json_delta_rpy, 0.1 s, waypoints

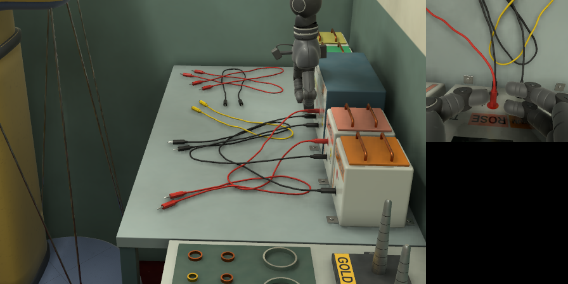R 777 -216 92, 7 0 -100, -2 100 0, 21, tips 0 -23 159, 15 21 160, -15 21 160. Base. Camera 604 -1704 682, -4 90 -43, 100 5 0

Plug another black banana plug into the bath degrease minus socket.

{"arm": {"position": {"x": -64.3, "y": 16.5, "z": 29.9}, "rotation": {"roll": 0.1, "pitch": -0.1, "yaw": -5.3}, "grip": 0.13, "thumb": {"thumb_x": 0.0, "thumb_y": 0.8, "thumb_z": -0.3}, "index": {"index_x": 0.0, "index_y": -0.5, "index_z": -0.1}, "middle": {"middle_x": 0.0, "middle_y": 0.0, "middle_z": -0.3}}, "base": {"forward": -0.2, "left": 0.0, "turn_left": 0.0}}
